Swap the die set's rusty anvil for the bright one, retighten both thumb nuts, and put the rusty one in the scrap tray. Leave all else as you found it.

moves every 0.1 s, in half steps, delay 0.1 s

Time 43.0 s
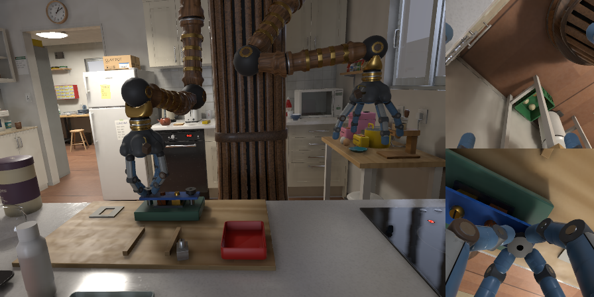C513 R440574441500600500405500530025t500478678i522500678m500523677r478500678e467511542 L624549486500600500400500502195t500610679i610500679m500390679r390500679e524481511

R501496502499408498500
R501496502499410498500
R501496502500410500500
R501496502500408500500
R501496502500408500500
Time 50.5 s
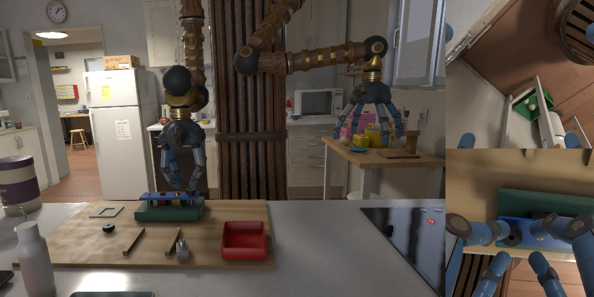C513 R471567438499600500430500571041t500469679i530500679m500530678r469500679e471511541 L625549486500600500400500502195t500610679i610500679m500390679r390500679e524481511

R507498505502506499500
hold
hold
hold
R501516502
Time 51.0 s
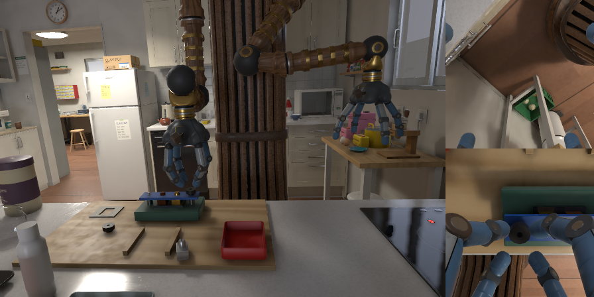C513 R472567439500600500435500576041t500469679i530500679m500530678r469500679e471511542 L625549486500600500400500502195t500610679i610500679m500390679r390500679e524481511

R501534502t500502500i498500500m500498500r502500500
R500534503t500505500i495500500m500496500r504500500
R500524503r504500500
Rt500505500i495500500m500496500r505500500
R503502503t500505500i495500500m500496500r505500500
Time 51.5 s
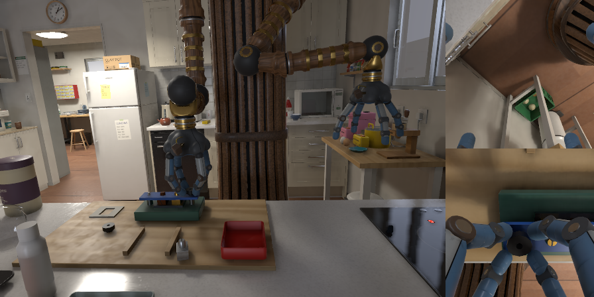C513 R472575439500600501435499576033t500474679i526500679m500527678r473500679e471511543 L625549486500600500400500502195t500610679i610500679m500390679r390500679e524481511

Rm500496500r505500500
Rt500502498i496500497m500497498r503500498
R500500503500494500500t500506496i489500494m500490495r509500495
R500500503500462500500t500510494i484500491m500485492r514500492
R501498502500426500500
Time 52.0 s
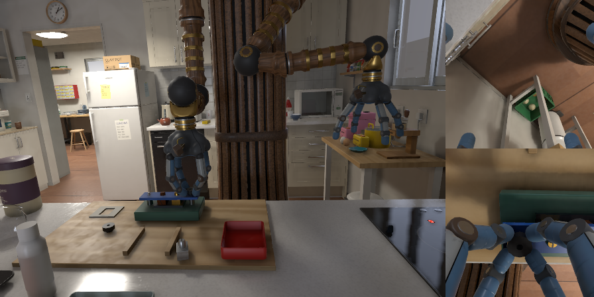C513 R472575439500600500431500572028t500476678i523500678m499524678r476499678e470511543 L625549486500600500400500502195t500610679i610500679m500390679r390500679e524481511

R501496502500410500500t500510495m501487493
R501496502500408500500t500510495i484499492m501486492r515501492
R501496502499408498500
R500496503499408498500
R500496503500410500500i485499492m502486493
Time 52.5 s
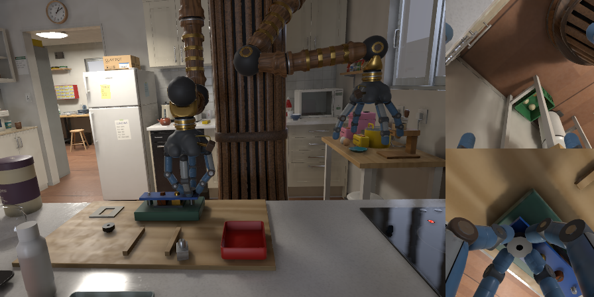C513 R472575439500600500400500495027t500477678i523500678m499523677r477499678e470511543 L625549486500600500400500502195t500610679i610500679m500390679r390500679e524481511

R501496502500410500500
R501496502500408500500
R501496502500408500500
R501496502498408501500
R501496502498408501500
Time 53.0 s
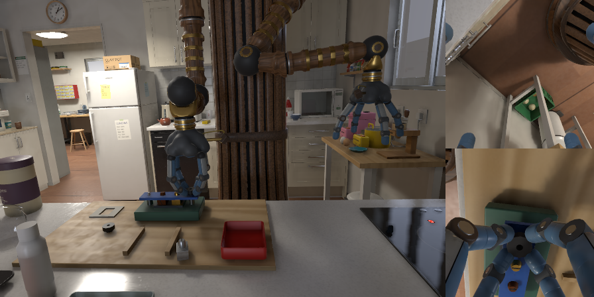C513 R472575439500600500440500420027t500477678i523500678m499523677r477499678e470511543 L625549486500600500400500502195t500610679i610500679m500390679r390500679e524481511

R501496502500408500500
R501496502500410500500
R501496502500410500500
R500496503500408500500
R500496503500408500500i484498492m502486493r515502493
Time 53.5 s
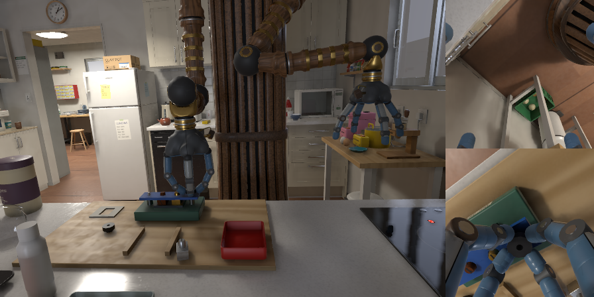C513 R472575439500600500522500403027t500477678i523500678m499523677r477499678e470511543 L625549486500600500400500502195t500610679i610500679m500390679r390500679e524481511

R501496502500408500500
R501496502498408501500
R501496502498408501500
R501496502500410500500
R501496502500410500500
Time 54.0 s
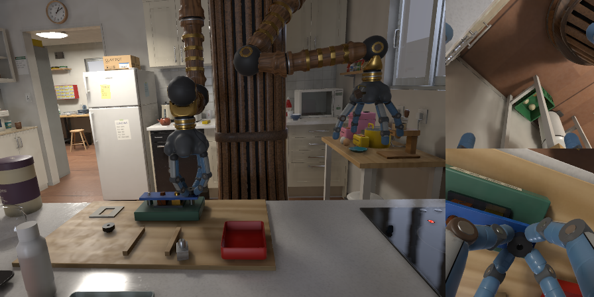C513 R472575439500600500589500455027t500477678i523499678m500523678r477500678e470511543 L625549486500600500400500502195t500610679i610500679m500390679r390500679e524481511

R501496502500408500500
R501496502498408501500
R503496503498408501500
R500496503500408500500
R500496503500408500500
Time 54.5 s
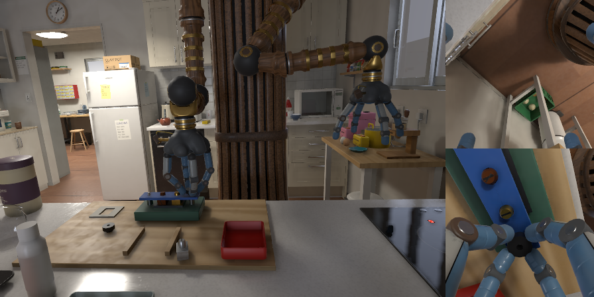C513 R472575439500600500592500540027t500477678i523499678m500523678r477500678e470511543 L625549486500600500400500502195t500610679i610500679m500390679r390500679e524481511

R501496502500408500500t500506497i491499495m501492496r508500496
R501496502500410500500t500501500i499500500m500499500r501500500
R500496503498418501500t500499500i501500500m500501500r499500500
R500498503498450501500t500498500i501500500m500501500r498500500
Rt500498499i502499499m501501499r498500499
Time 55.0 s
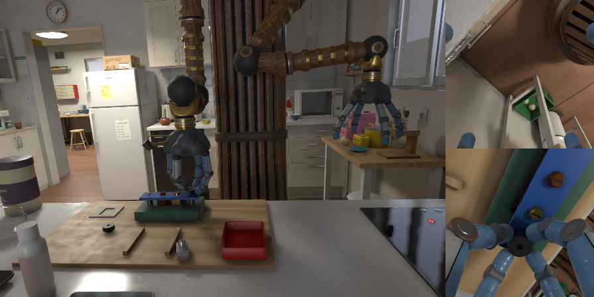C513 R472574439500600500534500594030t500475679i525500679m500525678r475500679e470511543 L625549486500600500400500502195t500610679i610500679m500390679r390500679e524481511

Rt500497500i503499500m501502500r498500500
Rt500498500m500502500r498500500
R501498502500510500500i502500500r498500500
R503494503500544500500t500499500i502501500m500502500r498500500
R503492503500576500500
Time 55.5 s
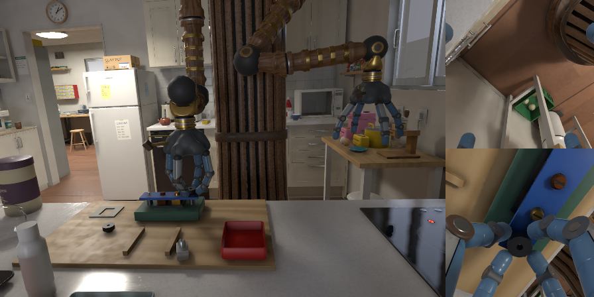C513 R472574439500600500539500592035t500473678i527499678m500527678r473500678e470511543 L625549486500600500400500502195t500610679i610500679m500390679r390500679e524481511

R500494503500590500500t500498501m500502501
R501496502500592500500
R501498502500590500500r499500500
R501498502500590500500
R501498502500592500500
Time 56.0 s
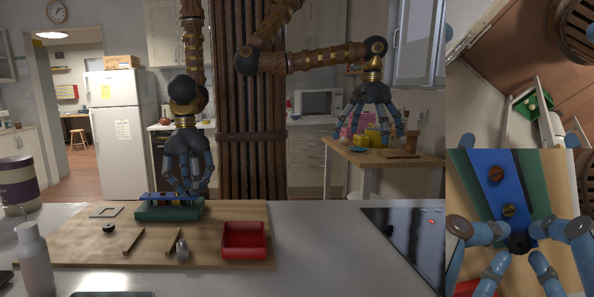C513 R472573439500600500595500532039t500471679i529500678m500529679r471500678e470511543 L625549486500600500400500502195t500610679i610500679m500390679r390500679e524481511

R501498502500592500500
R501498502500592500500
R501498502500590500500
R501498502500590500500
R501500502500592500500
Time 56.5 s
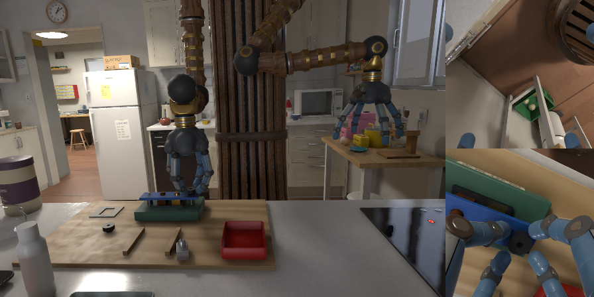C513 R472573439500600500585500447039t500471679i529500678m500529679r471500678e470511543 L625549486500600500400500502195t500610679i610500679m500390679r390500679e524481511

R501500502500592500500
R500498503500590500500
R500498503500590500500
R501498502500592500500
R501498502500592500500
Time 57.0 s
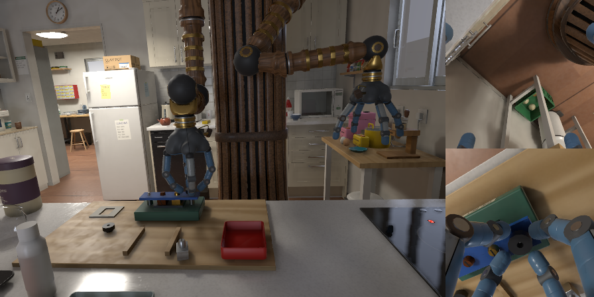C513 R472573439500600500514500401039t500471679i529500678m500529679r471500678e470511543 L625549486500600500400500502195t500610679i610500679m500390679r390500679e524481511

R501498502500592500500
R501498502499592498500
R501498502497590500500
R500498503500590500500
R501498504500592500500
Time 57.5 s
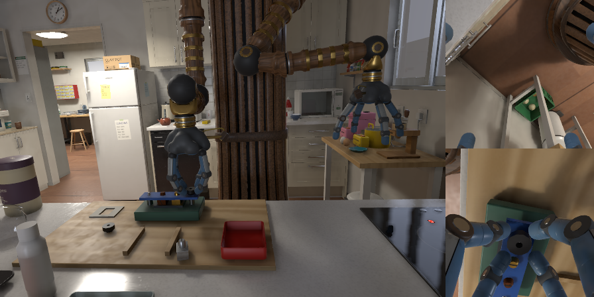C513 R472573439500600500433500426039t500471679i529500678m500529679r471500678e470511543 L625549486500600500400500502195t500610679i610500679m500390679r390500679e524481511

R500500503500592500500
R501500502500590500500
R501498502500590500500
R501498502500592500500
R500498503500592500500
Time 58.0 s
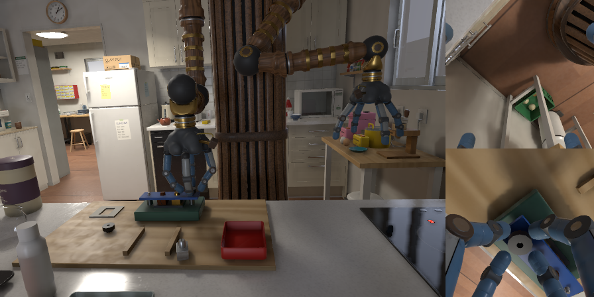C513 R472573439500600500400500505039t500471679i529500678m500529679r471500678e470511543 L625549486500600500400500502195t500610679i610500679m500390679r390500679e524481511

R500500503498592501500t500505500i496500501m500495500r504500501
R501504502498590501500
R501506502500578500500t500506500i495500500m500494500r505500500
R501502502500546500500t500502499i497500499m500498499r503500499
Rt500505498i492500497m500493497r508500497
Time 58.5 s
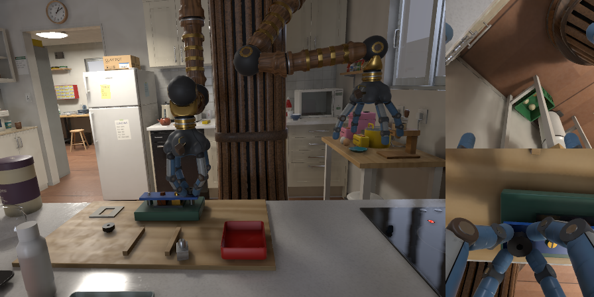C513 R472574439500600500433500575028t500476679i525500679m500524679r475500679e470511543 L625549486500600500400500502195t500610679i610500679m500390679r390500679e524481511

Rt500509496i487500494m500487494r513500494
Rt500512494i483500491m500482491r517500491
R500498503500488500500
R500498503500452500500t500510495i485500492m500485492r515500492
R501496502500422500500i486500493r514501493
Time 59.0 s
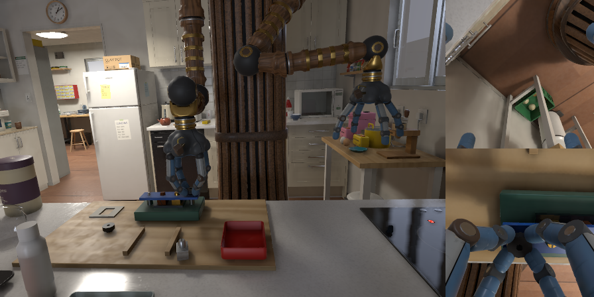C513 R472575439500600500429500570024t500478678i522500678m500522678r478499678e470511543 L625549486500600500400500502195t500610679i610500679m500390679r390500679e524481511

R503496503500410500500
R500498503500408500500t500509495m500486493
R500498503500408500500
R500496503500408500500i487500493r513501493
R501498502500408500500
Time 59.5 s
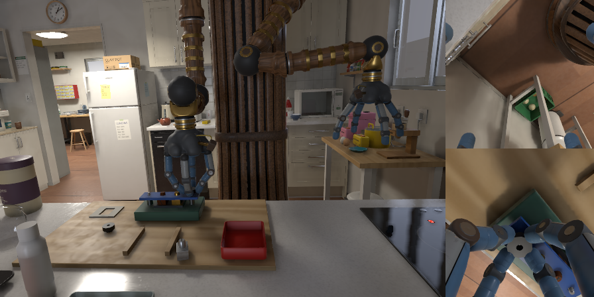C513 R472574439500600500400500492024t500478678i522500678m500522678r478499678e470511543 L625549486500600500400500502195t500610679i610500679m500390679r390500679e524481511

R501498502500408500500
R500496503500408500500t500510495i486499493r514502493
R500496503500408500500m501485492
R501498502500410500500
R501498502500410500500
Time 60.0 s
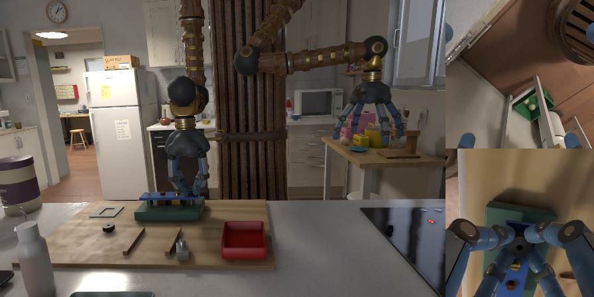C513 R472574439500600500443500418024t500478678i522500678m500522678r478499678e470511543 L625549486500600500400500502195t500610679i610500679m500390679r390500679e524481511

R500496503500408500500
R500496503500408500500
R501498502500408500500
R501496502500408500500
R501496502500408500500
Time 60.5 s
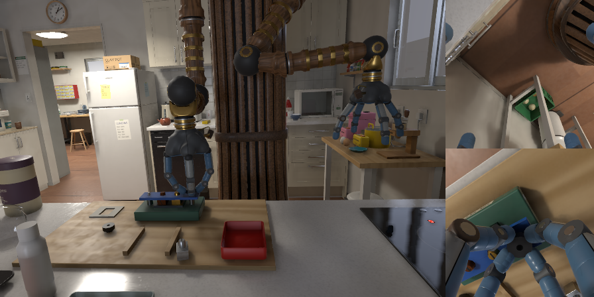C513 R472574439500600500526500404024t500478678i522500678m500522678r478500678e470511543 L625549486500600500400500502195t500610679i610500679m500390679r390500679e524481511

R501498502498410501500
R501496502498410501500
R501496502500408500500
R501498502500408500500
R501496502500408500500i486500493m500486493r513501493
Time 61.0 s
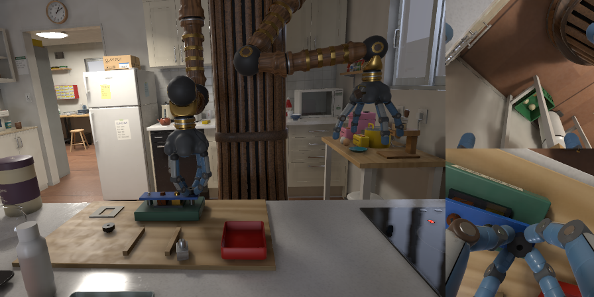C513 R472574439500600500591500458024t500478678i522500678m500522678r478500678e470511543 L625549486500600500400500502195t500610679i610500679m500390679r390500679e524481511

R501496502500408500500
R501498502498408501500
R501496502498408501500
R501496502500410500500
R501498502500410500500t500509495i487500493m500487493
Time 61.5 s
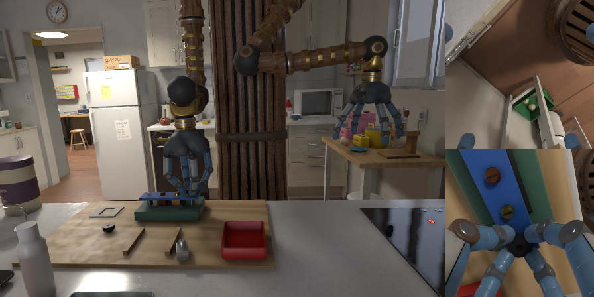C513 R472574439500600500590500544024t500478678i522500678m500522678r478500678e470511543 L625549486500600500400500502195t500610679i610500679m500390679r390500679e524481511

R503496503500408500500t500504498i494500497m500493497r506500497
R503496503500408500500t500499500i500499500m500500501r499500500
R501498502500422500500i501500500m500501500
R501498502498458501500t500499500i502500500m500502500r499501500
Rt500498499m500502499r498501499
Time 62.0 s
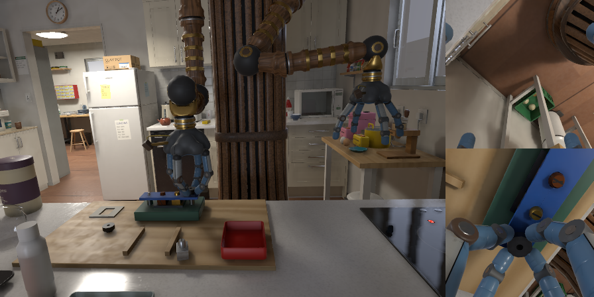C513 R472574439500600501533499594028t500477679i524500679m500524679r476499678e470511543 L625549486500600500400500502195t500610679i610500679m500390679r390500679e524481511

Rt500497500i503500500m501503500r497500500
Rt500496500i503500500m500504500r496500500
Ri503500500m500503500
R500498503500514500500i503500500m500502500
R500494503500550500500t500499500
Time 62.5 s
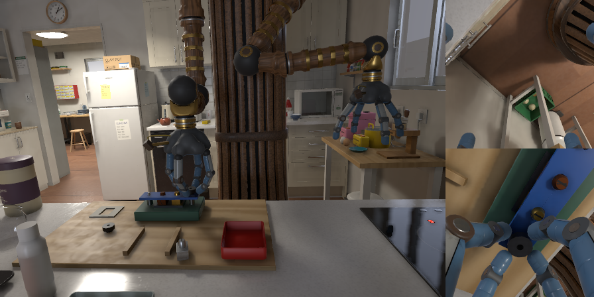C513 R472574439500600500533500594036t500472678i527500679m500528679r472500678e470511543 L625549486500600500400500502195t500610679i610500679m500390679r390500679e524481511

R501492502500580500500m500501500r499500500
R501494502500592500500
R501498502500592500500
R501500502500592500500r499500500
R501498502500592500500
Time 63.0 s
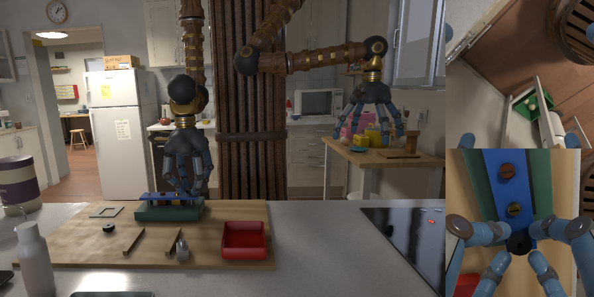C513 R472573439500600500590500545038t500472678i529500679m500529679r471500678e470511543 L625549486500600500400500502195t500610679i610500679m500390679r390500679e524481511

R501498502500590500500r500500501
R501498502500590500500
R500498503500592500500
R500498503500592500500
R501500502500592500500
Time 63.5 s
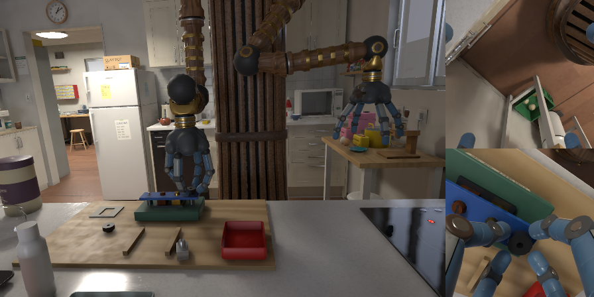C513 R472573439500600500591500459038t500471678i529500679m500529679r471500679e470511543 L625549486500600500400500502195t500610679i610500679m500390679r390500679e524481511

R501500502500590500500
R501498502500590500500
R500498503500592500500
R501498502500592500500
R501498502500592500500
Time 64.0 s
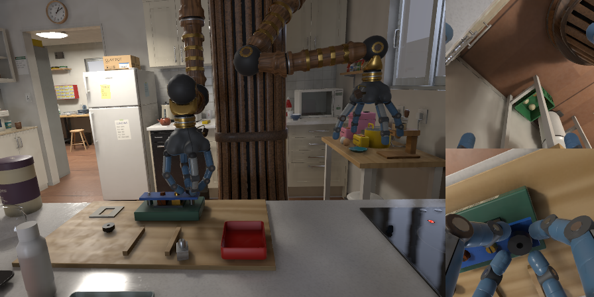C513 R472573439500600500527500404038t500471678i529500679m500529679r471500679e470511543 L625549486500600500400500502195t500610679i610500679m500390679r390500679e524481511

R501498502500590500500
R500498503500590500500
R500498503498592501500
R501498502498592501500
R503498503500590500500
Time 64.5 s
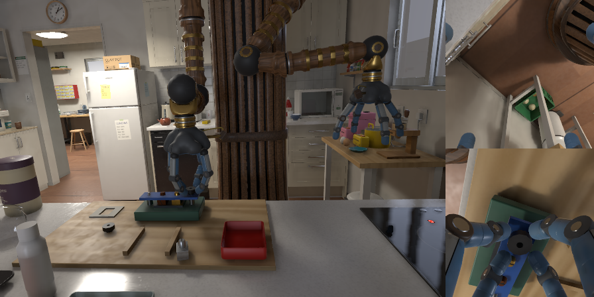C513 R472573439500600500443500418038t500471678i529500679m500529679r471500679e470511543 L625549486500600500400500502195t500610679i610500679m500390679r390500679e524481511

R501498502500590500500
R501500502499592498500
R500500503499592498500
R500498503500592500500
R501498502500590500500
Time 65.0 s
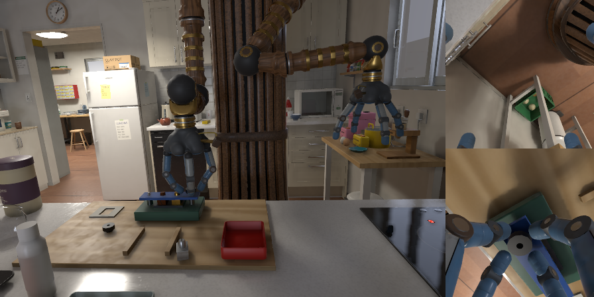C513 R472573439500600500400500491038t500471678i529500679m500529679r471500679e470511543 L625549486500600500400500502195t500610679i610500679m500390679r390500679e524481511

R501498502500590500500i499500500m500499500r502500499
R500500503500592500500t500504500i496500500m500495500r506500499
R500502503500592500500r505500500
R501504502500574500500t500504500i495500500m500495500r504500500
R501502502498536501500i498500500m500499500r500501500
